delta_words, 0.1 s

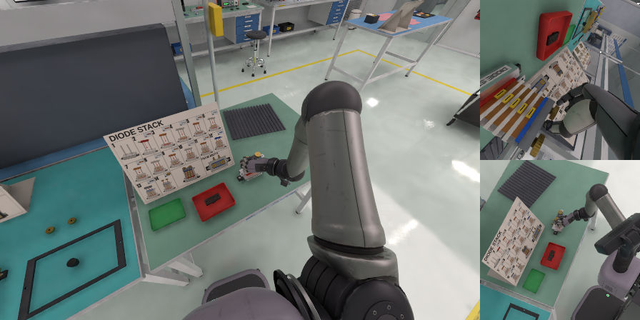R 31 549 427, -31 43 85, -94 -2 -34, 21, tips 13 16 104, 12 63 105, 5 37 62, -9 33 55. Base. Head -18 52. Camera 673, 0 79 61, 100 0 0

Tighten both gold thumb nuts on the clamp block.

R left 1 ccw 1t500500500i500500500m500500500r500500500 E500499
